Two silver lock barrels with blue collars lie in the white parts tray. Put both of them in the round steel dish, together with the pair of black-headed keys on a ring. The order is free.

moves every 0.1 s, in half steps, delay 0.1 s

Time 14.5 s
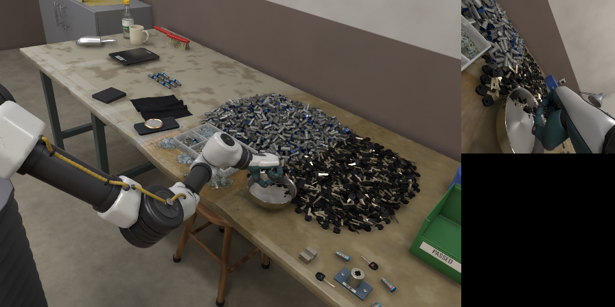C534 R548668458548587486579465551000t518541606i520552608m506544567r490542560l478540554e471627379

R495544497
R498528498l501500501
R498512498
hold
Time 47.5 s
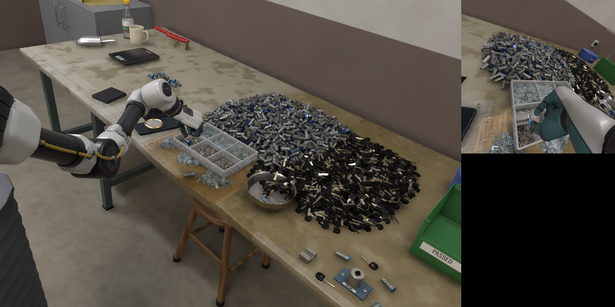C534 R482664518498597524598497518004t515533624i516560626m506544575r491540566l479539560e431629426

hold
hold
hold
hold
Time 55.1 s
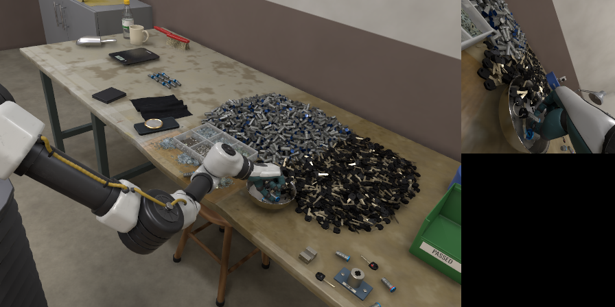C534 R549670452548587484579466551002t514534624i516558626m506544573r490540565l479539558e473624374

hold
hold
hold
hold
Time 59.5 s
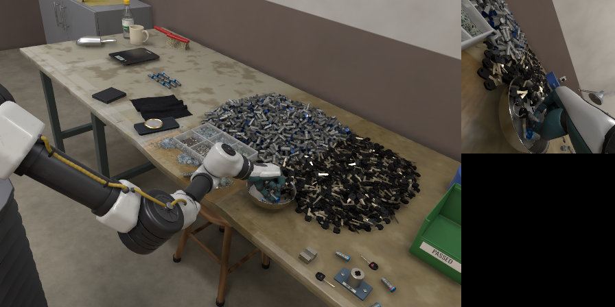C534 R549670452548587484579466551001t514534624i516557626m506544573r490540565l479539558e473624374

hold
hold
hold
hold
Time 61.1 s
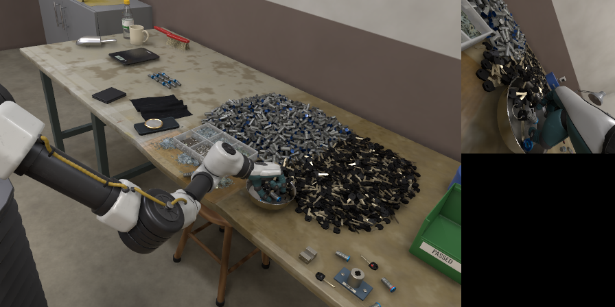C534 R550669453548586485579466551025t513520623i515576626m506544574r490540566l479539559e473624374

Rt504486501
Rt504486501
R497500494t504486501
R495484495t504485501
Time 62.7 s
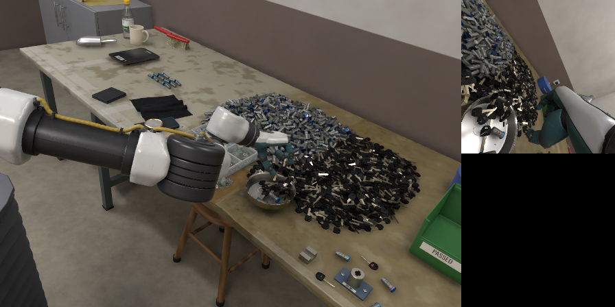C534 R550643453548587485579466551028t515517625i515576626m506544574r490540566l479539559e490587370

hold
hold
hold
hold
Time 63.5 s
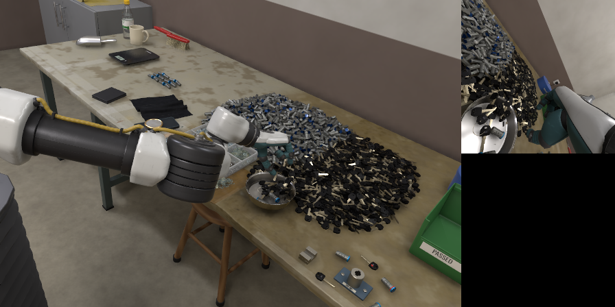C534 R550643453548587485579466551028t515517625i515576626m506544574r490540566l479539559e490588370

hold
hold
hold
hold
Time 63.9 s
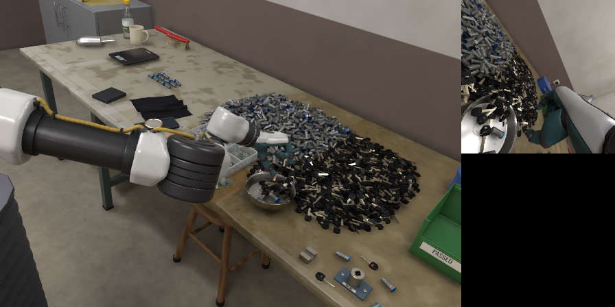C534 R550643453548587485579466551028t515517625i515576626m506544574r490540566l479539559e490588370

hold
hold
hold
hold
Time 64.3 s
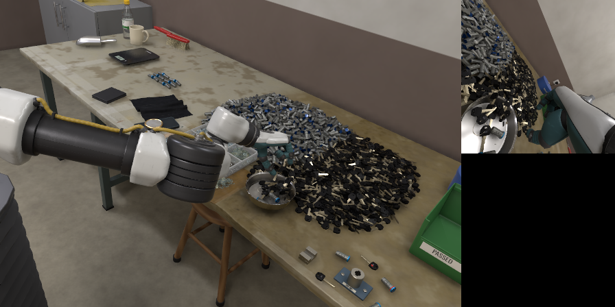C534 R550643453548587485579466551028t515517625i515576626m506544574r490540566l479539559e490588370

hold
hold
hold
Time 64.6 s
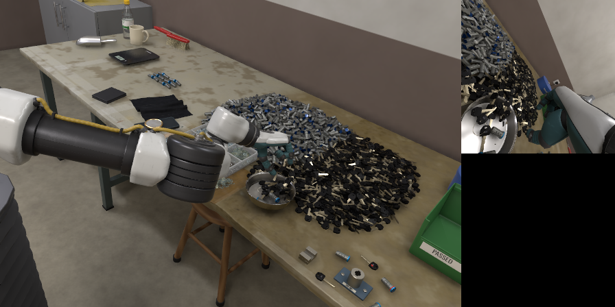C534 R550643453548587485579466551028t515517625i515576626m506544574r490540566l479539559e490588370

hold
hold
hold
hold
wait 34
done
